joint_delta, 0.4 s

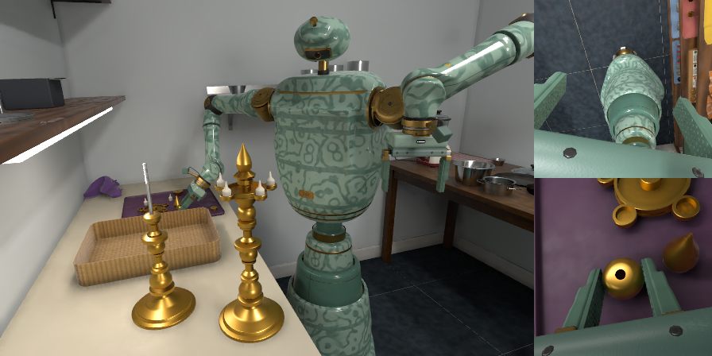R joints 51 94 -113 117 -10 -55 -30, 287 -538 23, 61 -35 -71, -50 -87 -1, 39. L joints 25 124 -21 144 134 -78 94, 256 365 284, -1 -1 -100, 57 -82 0, 110. Torso joints 357. Base. Camera 1003 593 523, -71 -64 -28, -66 75 -3

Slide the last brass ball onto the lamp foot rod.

R514567579598611503357461 L499499501499500500500500 B500500500
